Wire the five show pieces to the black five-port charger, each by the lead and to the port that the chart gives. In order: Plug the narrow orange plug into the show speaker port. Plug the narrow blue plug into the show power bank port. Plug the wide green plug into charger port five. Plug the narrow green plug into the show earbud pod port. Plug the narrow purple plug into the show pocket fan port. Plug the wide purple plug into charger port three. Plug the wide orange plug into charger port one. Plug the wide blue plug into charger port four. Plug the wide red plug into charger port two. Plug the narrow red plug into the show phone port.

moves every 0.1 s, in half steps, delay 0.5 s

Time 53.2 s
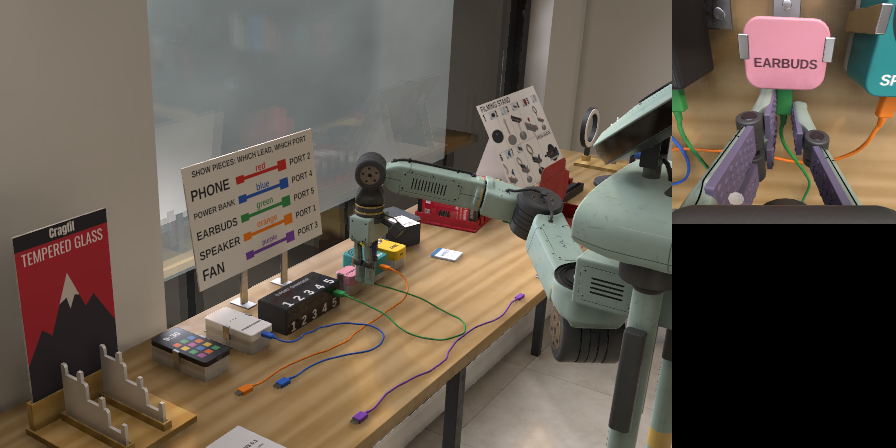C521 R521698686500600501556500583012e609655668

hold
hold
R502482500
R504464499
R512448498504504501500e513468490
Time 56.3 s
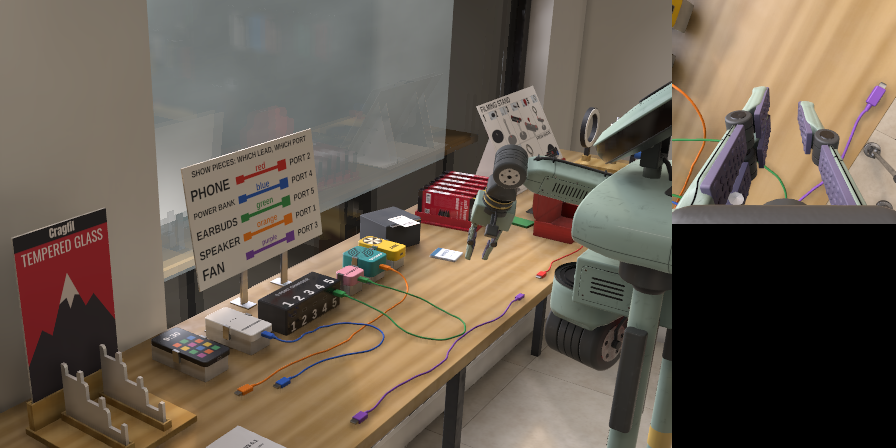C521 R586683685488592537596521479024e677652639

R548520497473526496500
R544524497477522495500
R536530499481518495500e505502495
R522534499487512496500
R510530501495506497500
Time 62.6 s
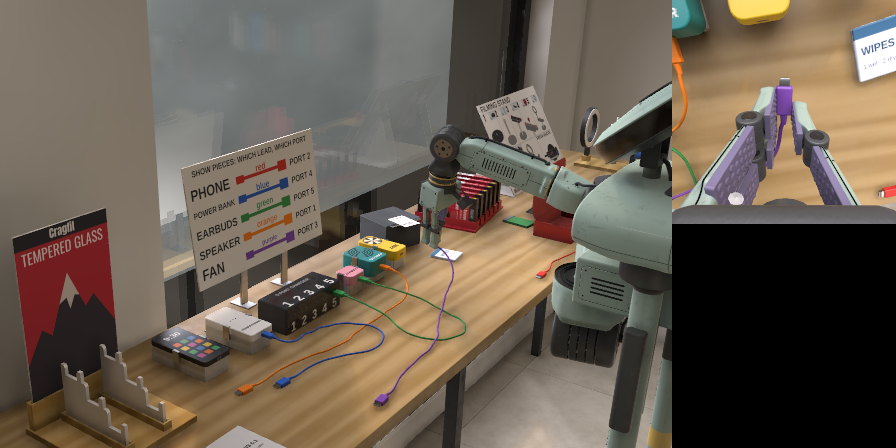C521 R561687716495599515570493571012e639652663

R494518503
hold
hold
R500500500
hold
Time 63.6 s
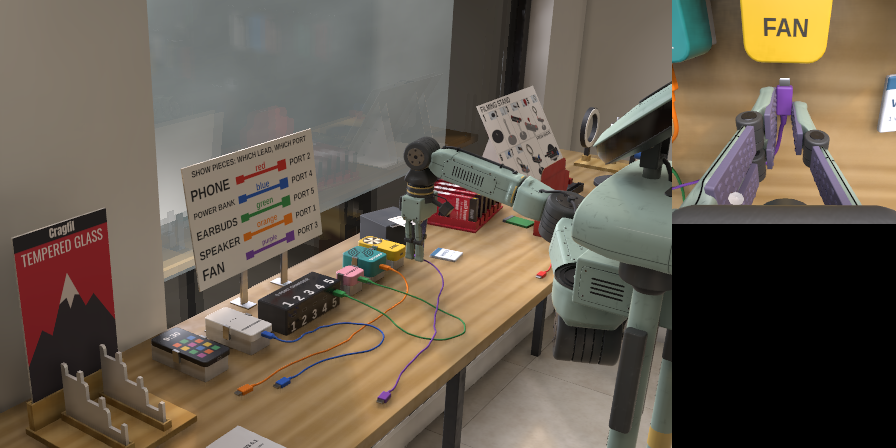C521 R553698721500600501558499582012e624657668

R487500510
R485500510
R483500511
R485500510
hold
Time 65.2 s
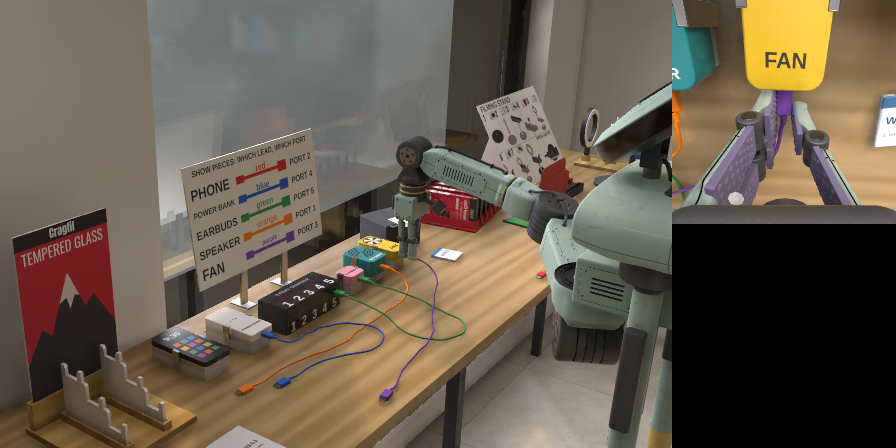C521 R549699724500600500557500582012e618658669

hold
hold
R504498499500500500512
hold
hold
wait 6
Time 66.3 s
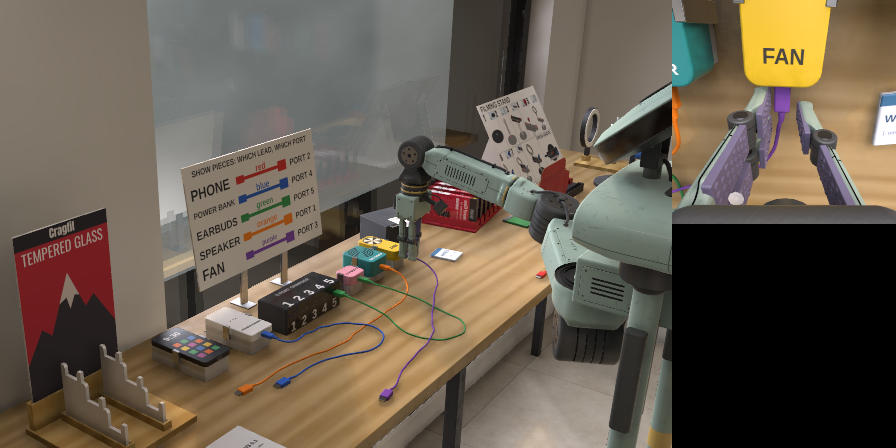C521 R550698724500600500557500582024e619658669

hold
R498502500
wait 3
R502482498
R501464496500498500500
R500448484505494503500e511470492
R499444468509490507500e533468489
R494456448516484510500e559478487
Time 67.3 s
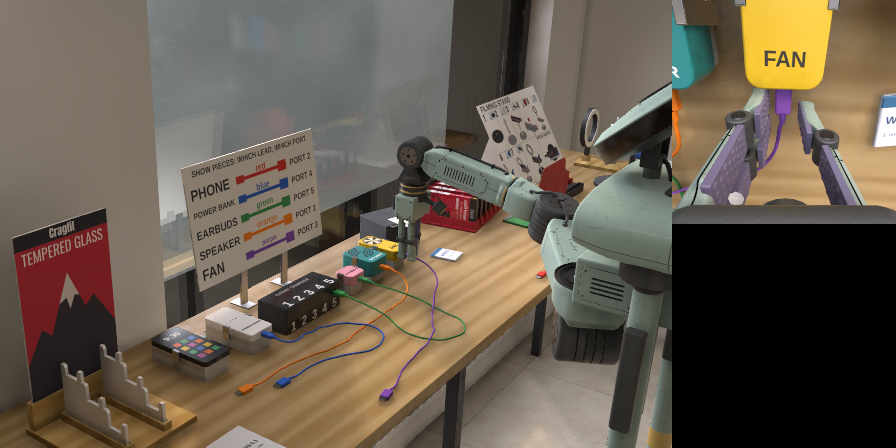C521 R549699724500600500557500582024e619658669

R488476433522476511500e573490485
R487486423524474513500
R486486421524474513500
R486486421524474513500
R484486421526472510500e550496482
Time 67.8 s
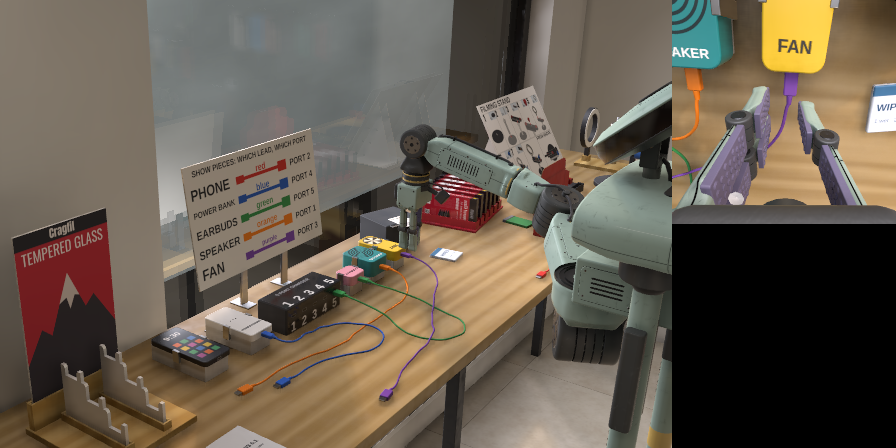C521 R549688719497600505552497585024e625652667

R483488416526472508500e538494484
R483488412521470505500e530494487
R482490406519468503500e519496491
R483492397516466500500e509496495
R482496392510466499500e498494498
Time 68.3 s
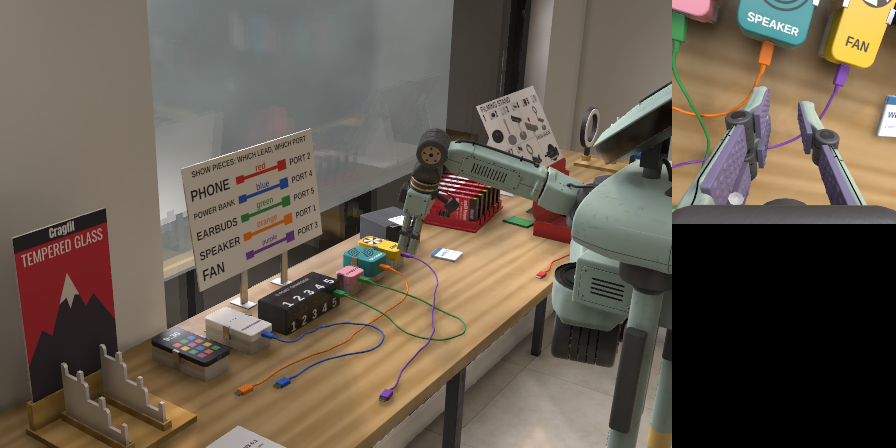C521 R546684699482595526532481593024e642652662

R479498388506464497500e488492502
R480500392503464495500e480488503
R479500388503462493500
R481500390501464492500
R481502388499464492500e453484509
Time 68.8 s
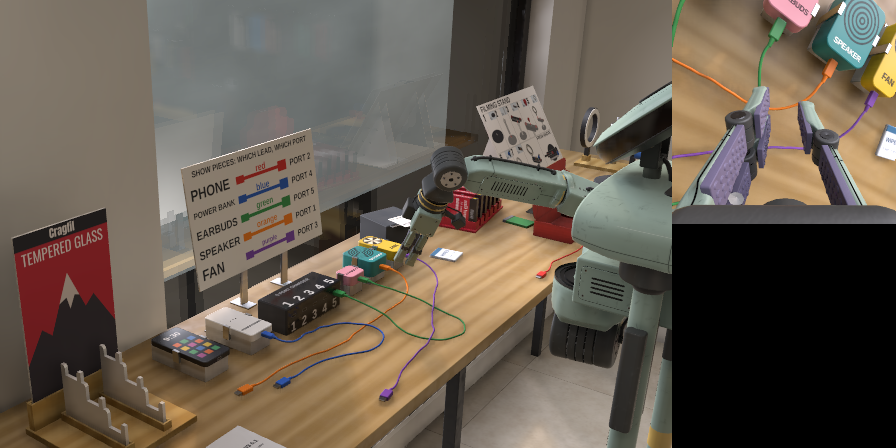C521 R542681677471588537510464593024e646650660

R482506392499464490500e446478506
R481508390498464488500e430480508
R482510395498466484500e404502518
R483514397497466480500e391502516
R484518403494468477500
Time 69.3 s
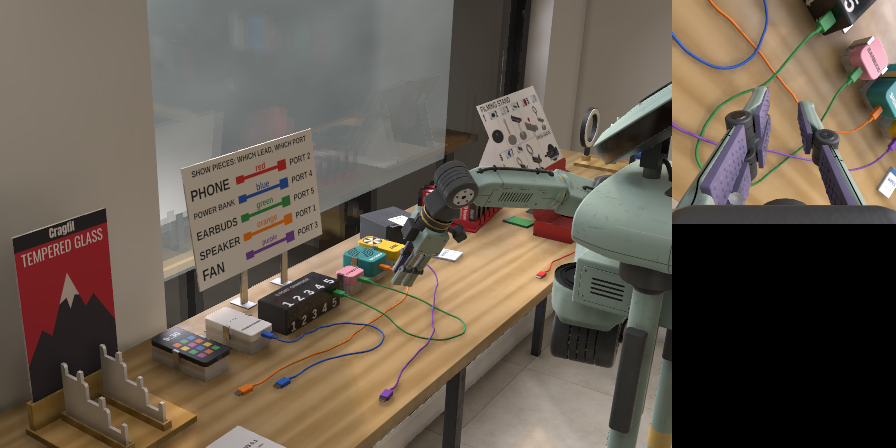C521 R536681645464588530475460588024e638646662

R486518409494470475500
R487518413494472473500
R487520415492472473500e391500486
R487520415490472473500e385524489
R488522419488474475500
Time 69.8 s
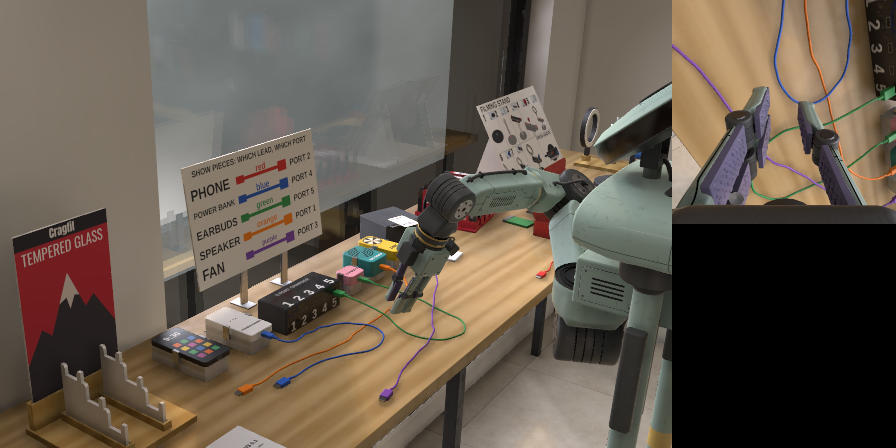C521 R532684617469593518444467576024e615643664

R489526427489476477500
R493530440491480483500
R495532464495488491500
R498530484497494496500
R499520496
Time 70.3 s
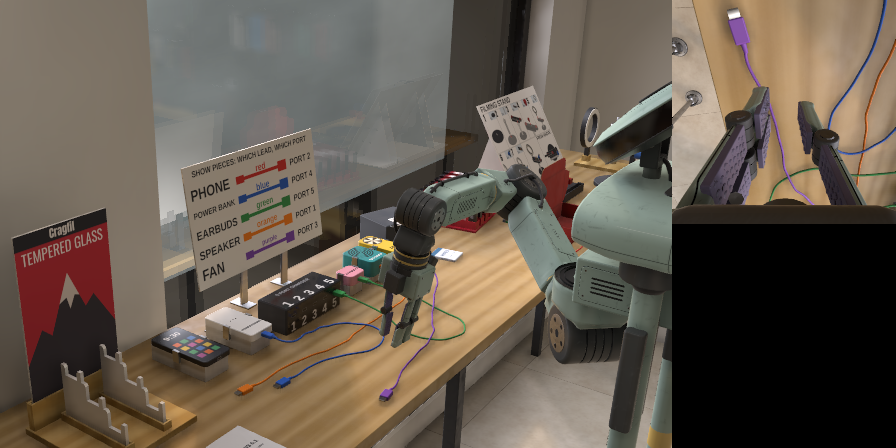C521 R529689594489599506421488560024e587644660

hold
hold
hold
R500512500500498500500
R500526500500496500500
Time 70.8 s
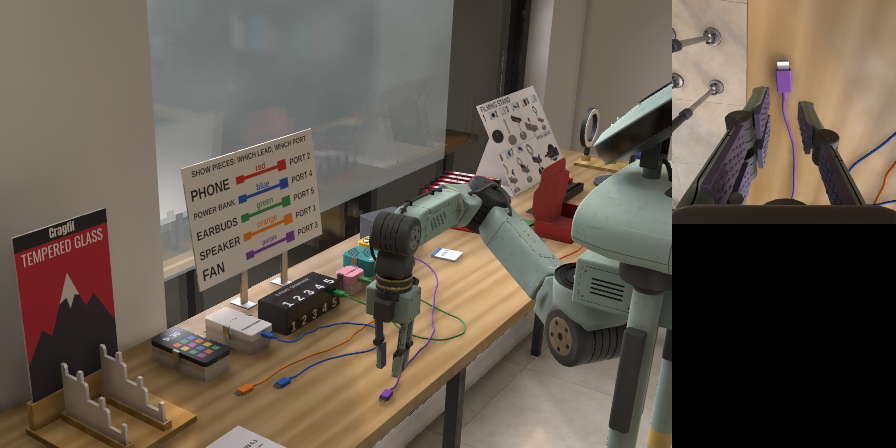C521 R527696583500600501413500550024e577647658

R498540502500494500500e499518506
R498544502500494500500e499518506
R500538500e499516506
R500526500e499512504
R500514500e501506504
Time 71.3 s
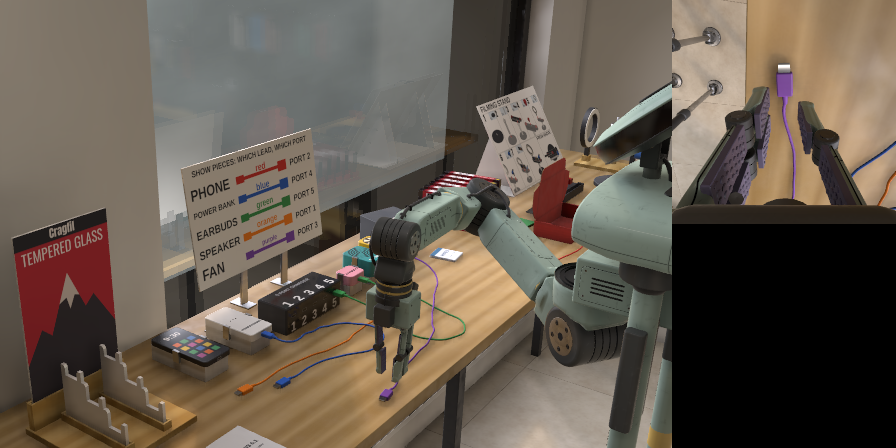C521 R527698583500600501413500549024e577648658

hold
hold
R500500500500500500475
hold
hold
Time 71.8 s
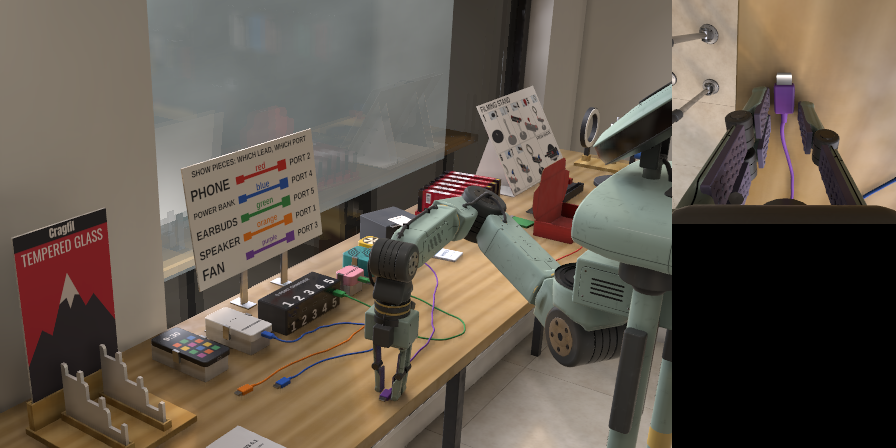C521 R527708584500600501411500546024e576652659

hold
hold
hold
hold
hold
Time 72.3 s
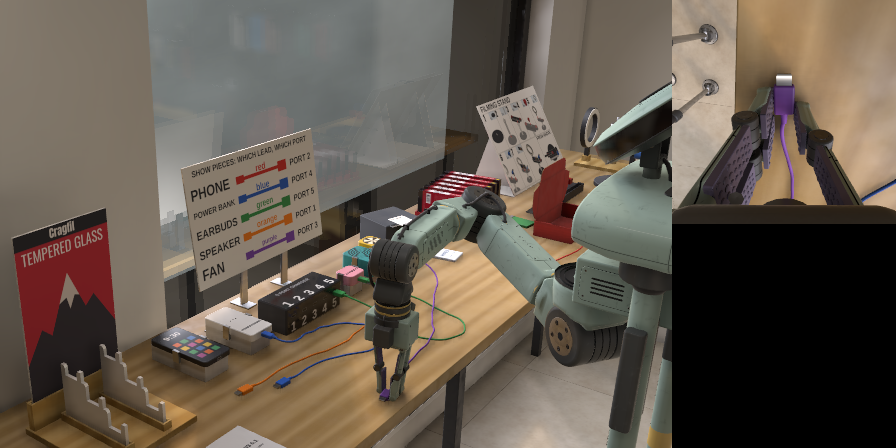C521 R527708584500600501411500546017e576652659

R500482500
R498462502
R497444509501504506500
R494436515501512510500
R490446526503520518500e541468504
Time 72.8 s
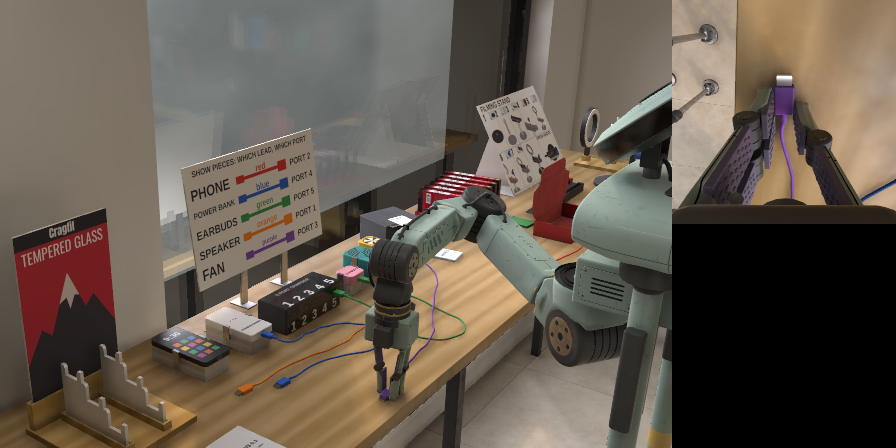C521 R527708584500600501411500546016e576652659

R485464535504526524500
R486476539502528526500
R484476539500530528500
R484474539500530528500
R484474539498530527500
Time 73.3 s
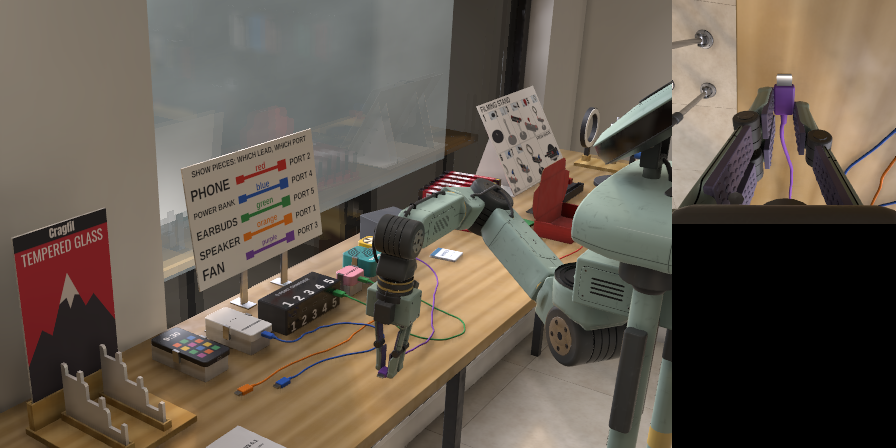C521 R526694587492600502416493553016e581646659

R484478543498530525500
R482480545495532523500e550500511
R483484547493534521500e546500507
R483488549492536517500e539502506
R483494549490534512500e531506505
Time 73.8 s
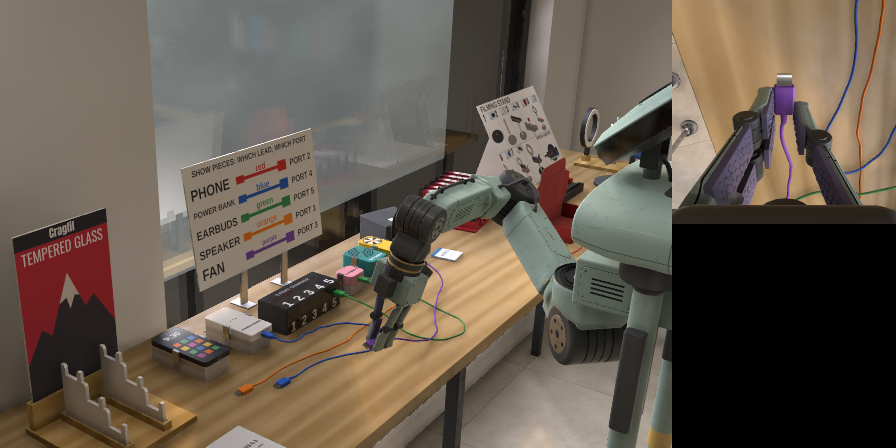C521 R522688597470595507437474573016e595645663

R481496551489536510500
R482496553489538508500
R482498553489538508500
R482500553489536506500
R482502553488536502500
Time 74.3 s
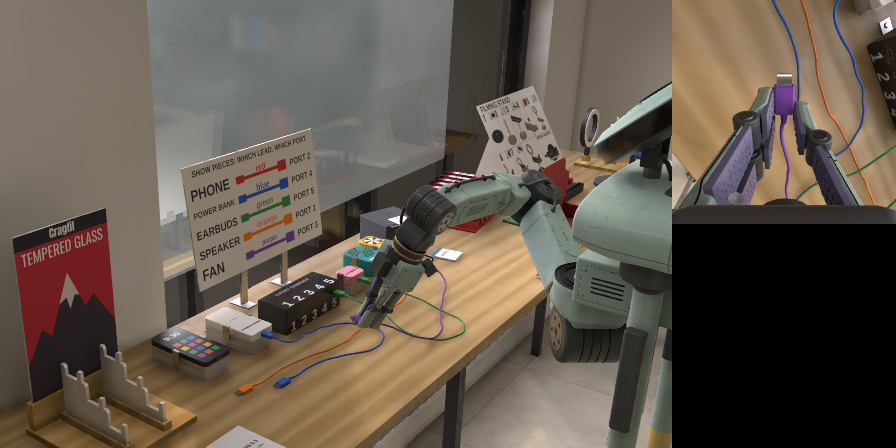C521 R517684609457590513467471590016e606645665

R483502549486536498500e502496500
R485506549483536496500e498496498
R485506547483534492500
R486508543482532489500
R488510538483530482500
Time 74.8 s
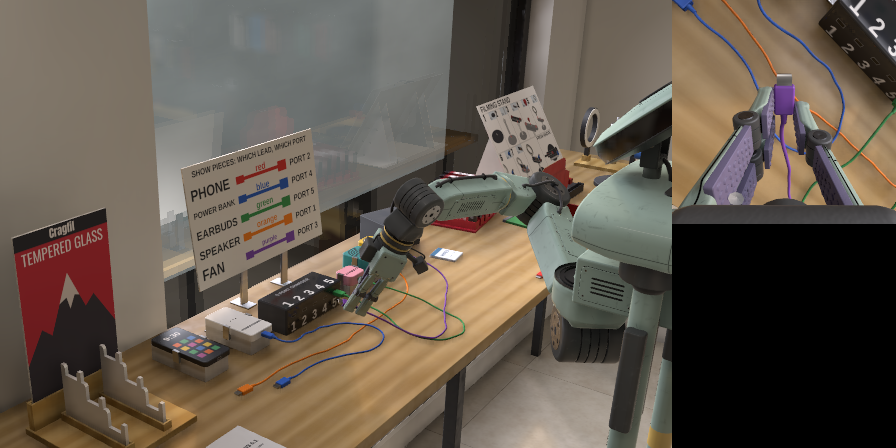C521 R512684623458589517500481598016e609647666

R489512538483528480500
R489510536483528478500
R489510536483530478500
R488512538485530478500
R487516536487528478500e460496490
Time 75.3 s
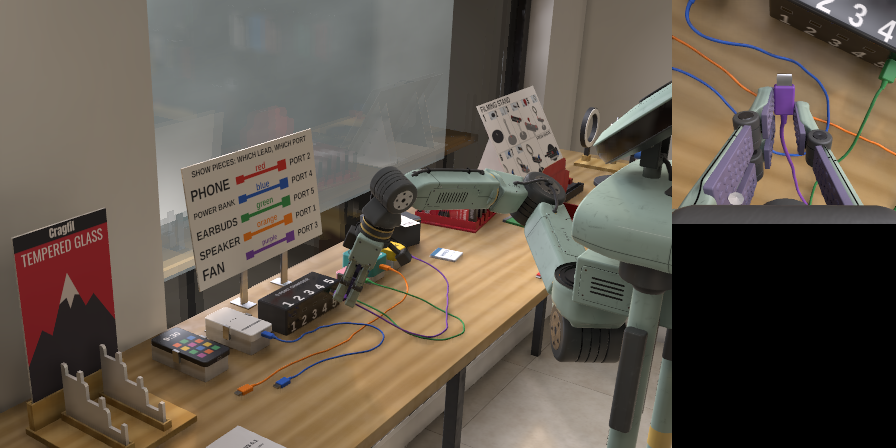C521 R509685634469594514527494596016e607646666

R485532533491522481500
R482548529494516487500
R483548521
R488538512
R494518503
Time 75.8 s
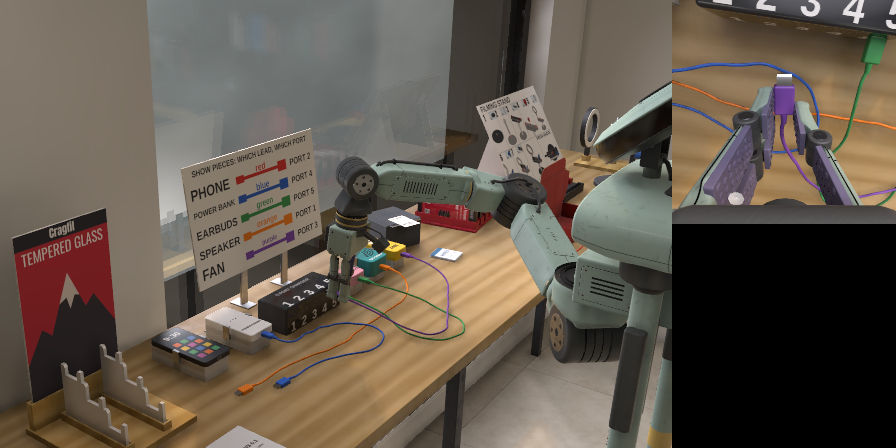C521 R505689645494600503553501585016e595647664

R498508500
hold
hold
R495498505
R487498510
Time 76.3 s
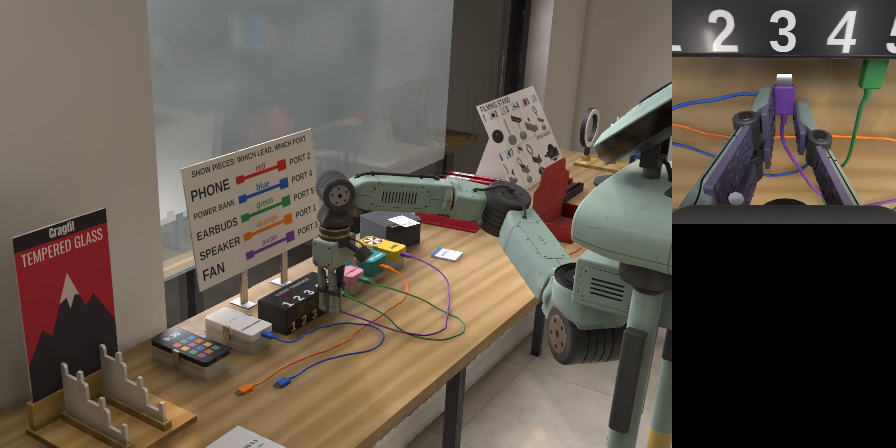C521 R502699650500600500559500581016e590651664

R484500513
R485500510
R487500510e489494496
R487498508
R486498512
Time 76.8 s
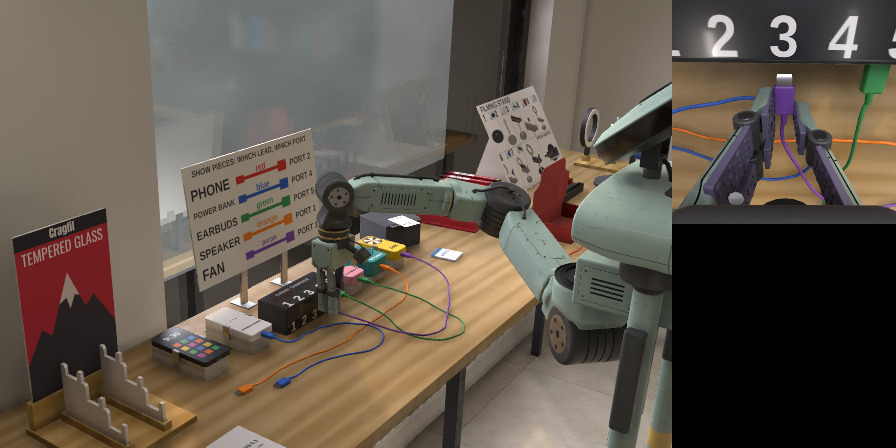C521 R500699651499600500559500581016e589652664

R484500513502500502500
R486500512
hold
hold
R495500505
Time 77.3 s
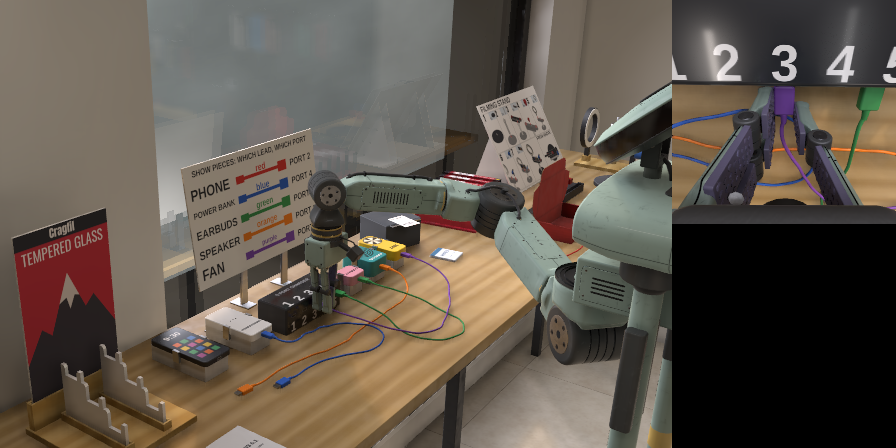C521 R498699652501600499558500581016e586651663

R499500504
R500500502
R502498500
R502498500
hold
hold
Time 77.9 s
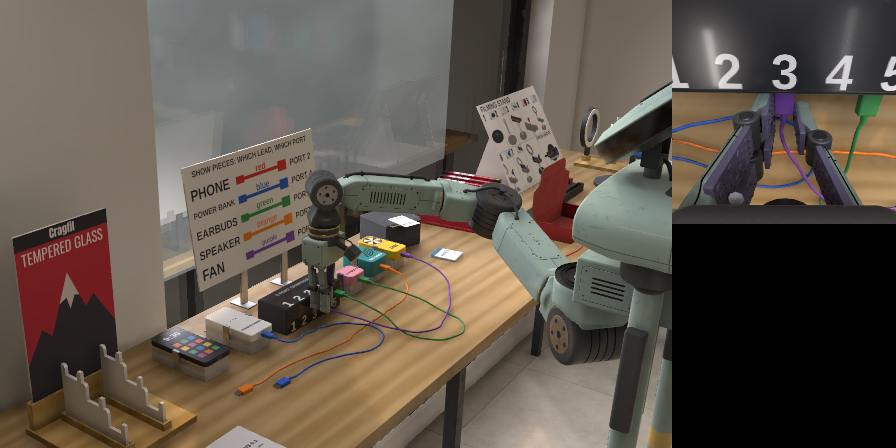C521 R497699653501600500558500581016e585652663

R502498500500500500510
R502498500500500500509
hold
hold
hold
hold
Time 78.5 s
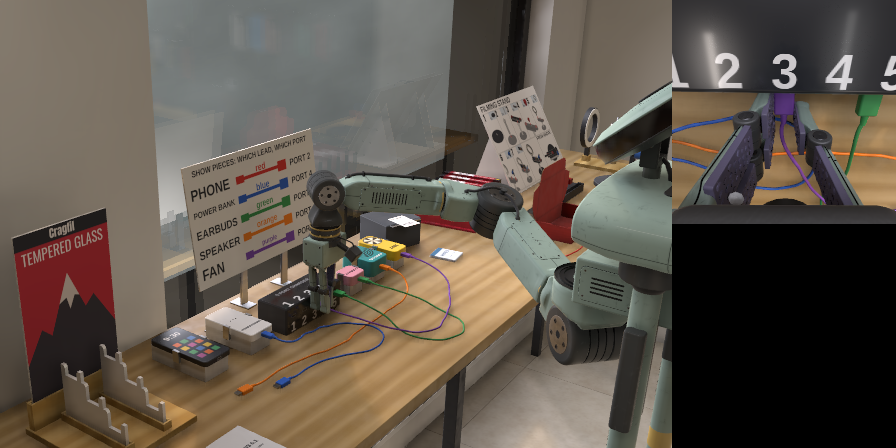C521 R497699653500600501558500581016e586651663

R502484500
R502466498
R501446490503496506500
R495442481506490511500e511470492
R488456472509484519500e518474495
R481474464511478523500
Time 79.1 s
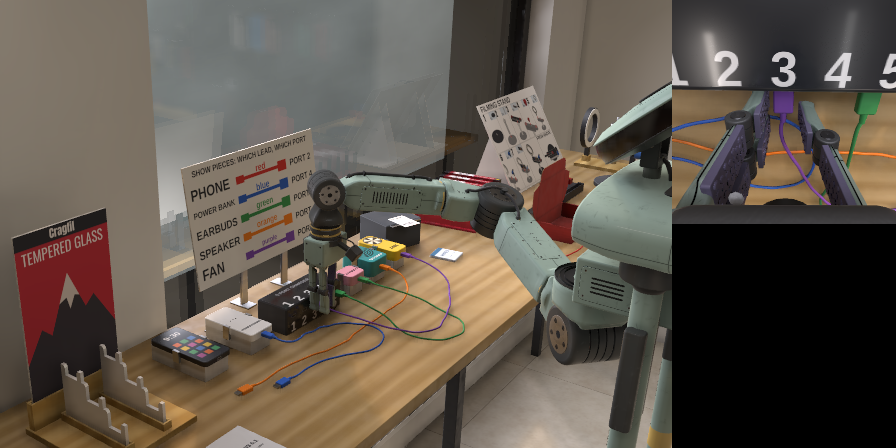C521 R497699653500600501558500581025e586651663

R478486463514476526500
R476488463516476526500
R478486461516476526500e510520511
R476486461518476524500e502528512
R476488459517474522500e499518506
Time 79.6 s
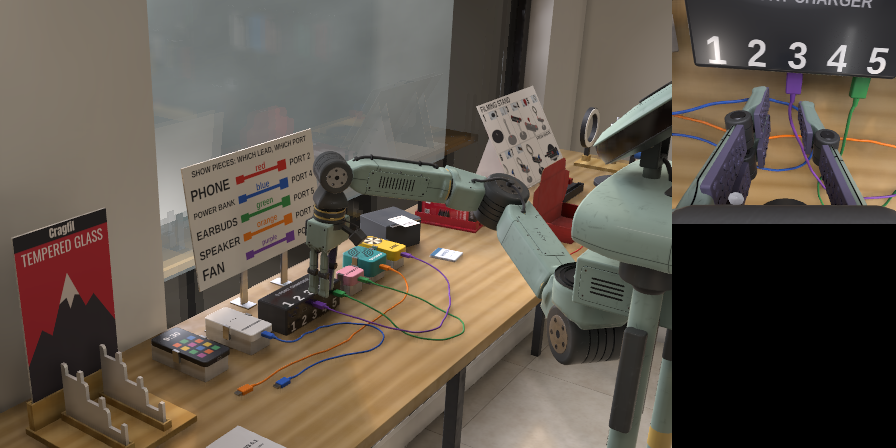C521 R496687648490599505551501586025e589645662

R473488452519470519500e494504499
R470490446518470515500e487498496
R467492442516468512500e476496491
R469496442515466506500e470496490
R469498440514464502500e464496487
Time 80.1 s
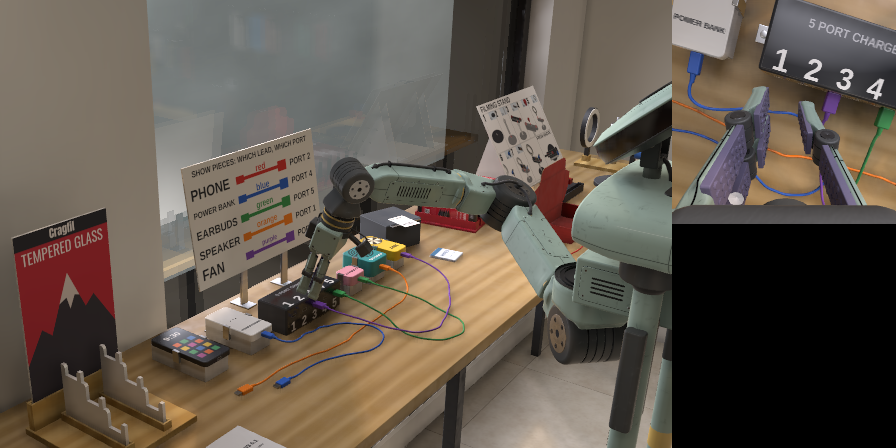C521 R491683639468594514533497594025e592648664

R468500438512466498500e457494482
R467502438512466496500e452496479
R468504438511466492500e448496475
R469506440510466488500e443496472
R471510442510468482500e440496466
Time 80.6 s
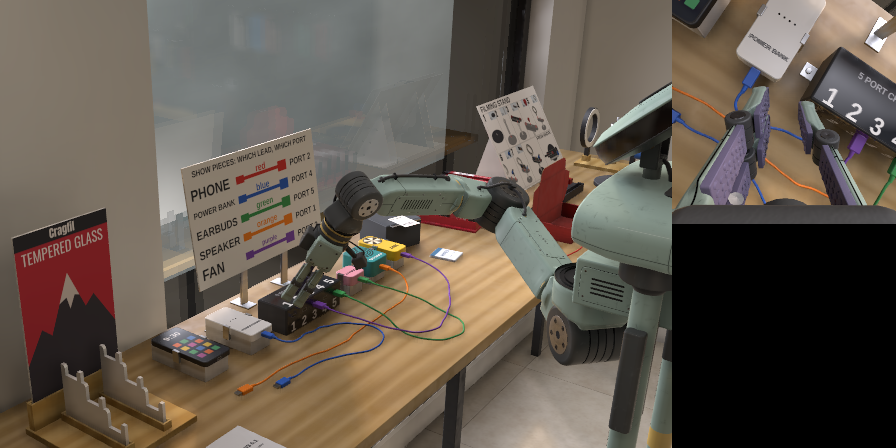C521 R482681624451586516503483599025e585648661

R474514447507470479500e438498463
R479516453504472475500e437500459
R479518457504474471500e437502455
R482520460503476469500e436504449
R482520458502476469500
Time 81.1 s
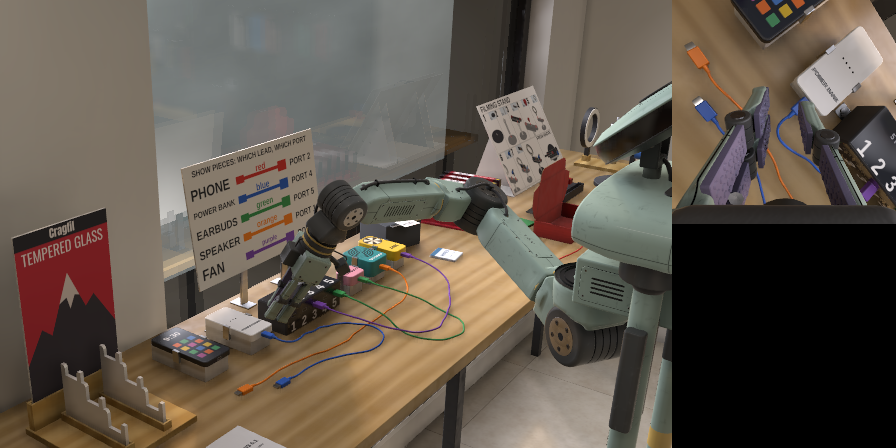C521 R473682607454588510471474592025e570646654

R482520462500478470500
R482520462498478470500
R485526466498480474500e451506445
R488530472497484480500e463508457
R491532483498490488500e476512475
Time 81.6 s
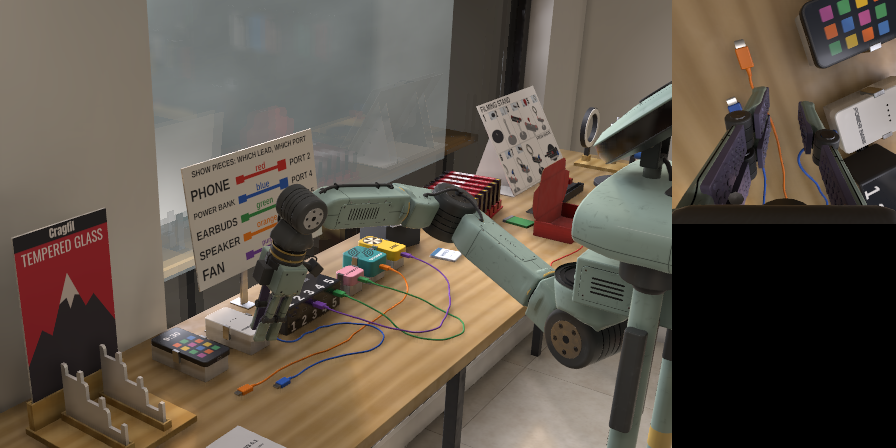C521 R468687595476597505444482581025e554647642

R497532492499494494500e489512492
R500520500e496508501
R500508500500500500500
hold
hold
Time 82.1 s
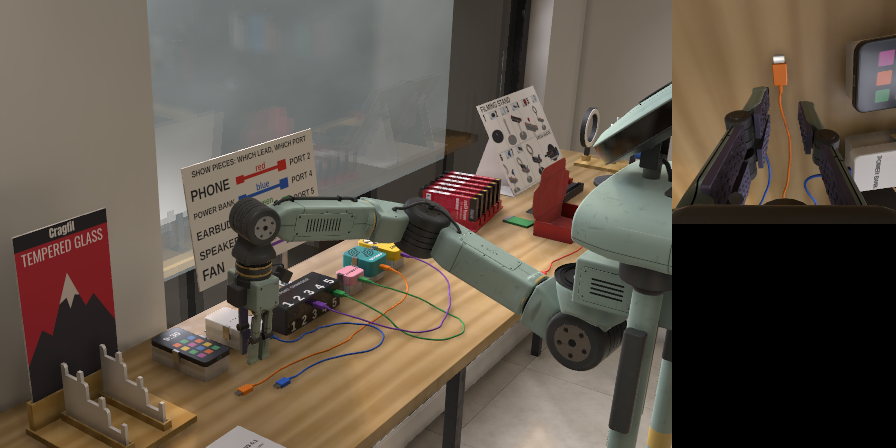C521 R464692587497600501429497570025e543650630

R500512500
R498524502500498500500
R498538502
R498544500
R500540500
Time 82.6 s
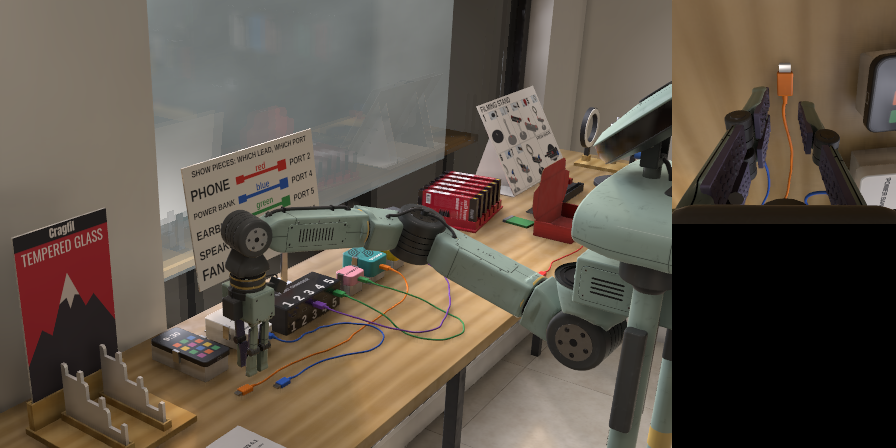C521 R464697586500600500427500569025e541652629

R500528500
R500514500e502500502
hold
hold
R500498500500498500475
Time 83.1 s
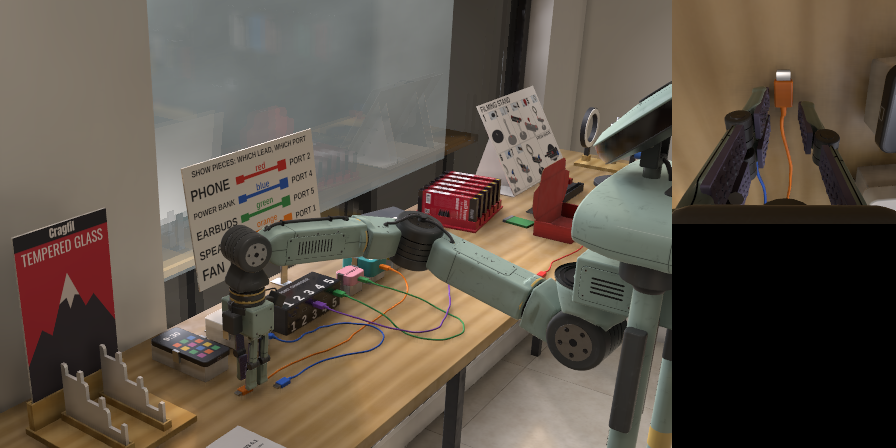C521 R463706586500600500427500568025e541657631

hold
R500500500500500500500
hold
hold
hold
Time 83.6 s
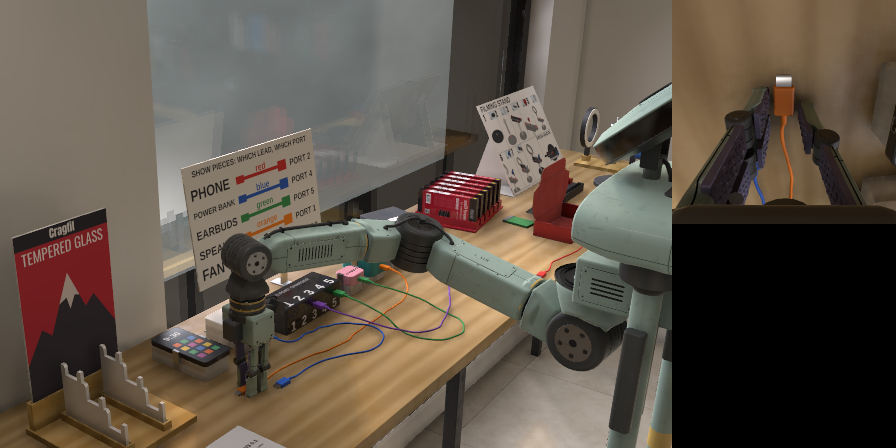C521 R463708586500600500426500568024e541657631

hold
hold
R500484500
R500464500
R503442506501506506500
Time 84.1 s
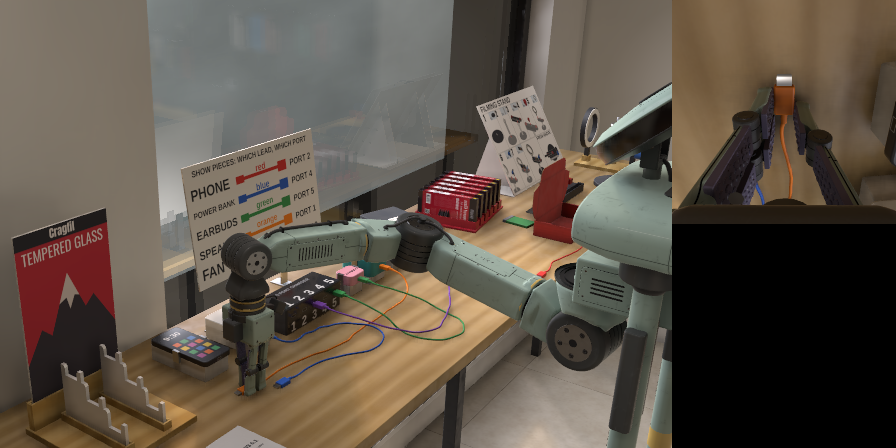C521 R463708586500600500426500568016e541657631

R508434513502512512500e522464515
R513442522501518520500e540462535
R516460528500524524500e551468547
R517470534500528528500
R519472532498528529500e554496553
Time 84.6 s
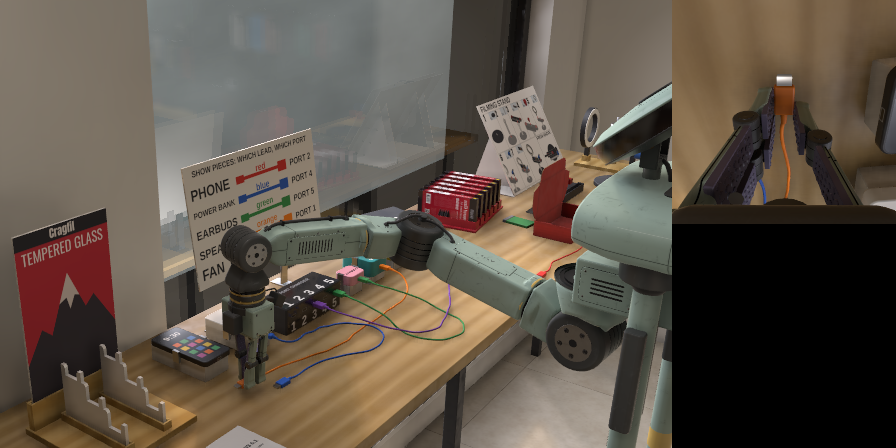C521 R464701587499600501427499569016e542654631

R519472534496528527500e550514553
R519476536494528525500e550512547
R522478539493530521500
R526482541493534519500
R527488543492534513500
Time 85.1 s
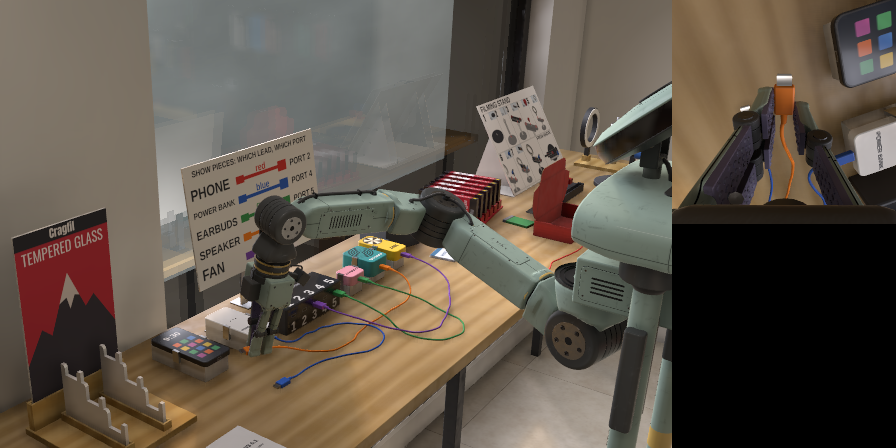C521 R468689594476597504446484583016e555647643

R527492543489536510500
R529496544488536504500
R529498546488538502500e539496520
R529502544488536500500e537494517
R529504544485536496500
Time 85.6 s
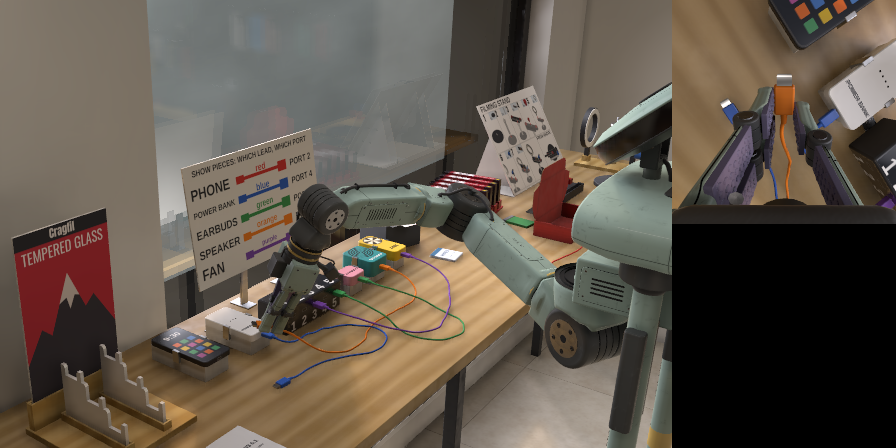C521 R474684604460591507476481595016e568649654

R529506544485536492500
R529506542486534488500
R528508538485532482500
R525510535485530480500
R523512533486530476500
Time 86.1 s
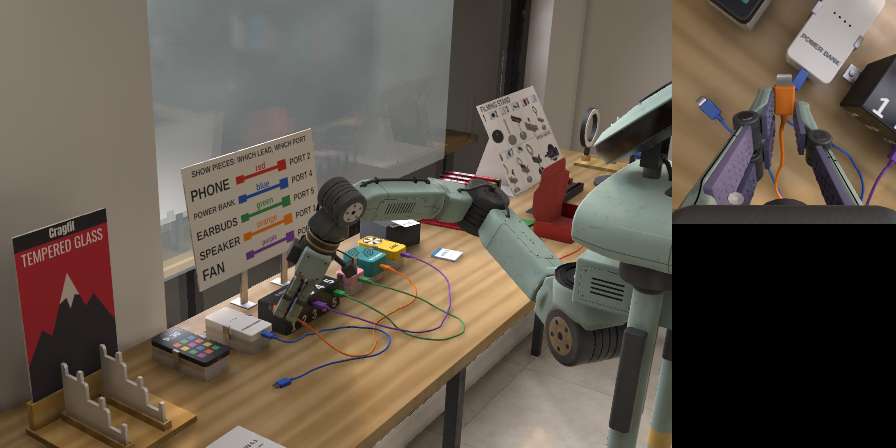C521 R482684616461592510509493599016e578649659

R523514533488530473500e495492495
R523514531488528473500
R521516531490528475500e493488493
R510534529493522479500e491498495
R500548526496514486500e488512500
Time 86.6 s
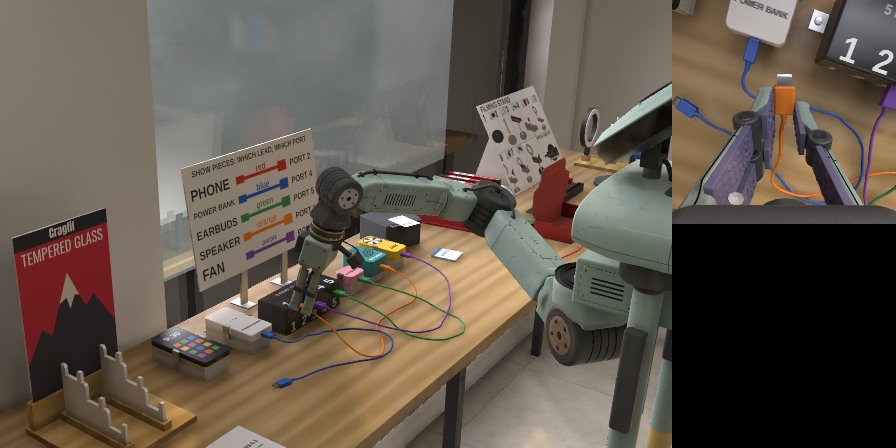C521 R489686626479597506537502593016e580650660

R493550519499508492500e490524503
R490538512e494518503
R492520503
R498506500
hold
